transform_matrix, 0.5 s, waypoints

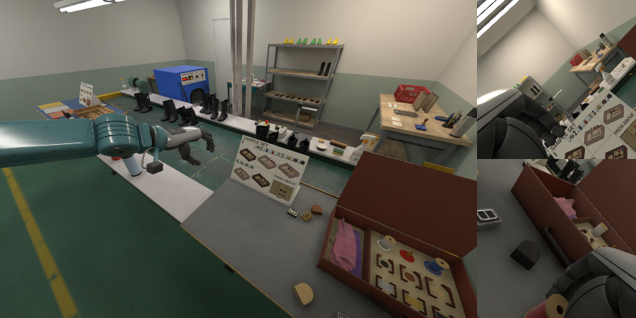R 61 -484 67, 3 -1 -100, 97 -24 3, 25, tips 15 28 124, 21 67 125, 4 70 125. L 500 108 474, 31 -28 -91, -66 62 -42, 41, tips 15 -19 124, 21 -75 125, 4 -75 125. Base. Head 0 37. Camera 102 0 761, 80 0 -60, 0 -100 0
right matrix: 0.239 0.970 0.030 0.061 0.971 -0.239 -0.009 -0.484 -0.002 0.032 -0.999 0.067; gripper: 0.025; thumb: 0.015 0.028 0.124; index: 0.021 0.067 0.125; middle: 0.004 0.070 0.125
left matrix: -0.680 -0.663 0.313 0.500 -0.733 0.619 -0.281 0.108 -0.007 -0.421 -0.907 0.474; gripper: 0.041; thumb: 0.015 -0.019 0.124; index: 0.021 -0.075 0.125; middle: 0.004 -0.075 0.125
base: 0.000 0.000 0.000
head: 0.001 0.649

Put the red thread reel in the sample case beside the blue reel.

right matrix: 0.297 0.954 0.034 0.074 0.955 -0.297 -0.014 -0.492 -0.003 0.037 -0.999 0.126; gripper: 0.011; thumb: 0.016 0.037 0.122; index: 0.021 0.061 0.124; middle: 0.004 0.067 0.124
left gripper: 0.042; thumb: 0.016 -0.019 0.124
head: 0.003 0.648
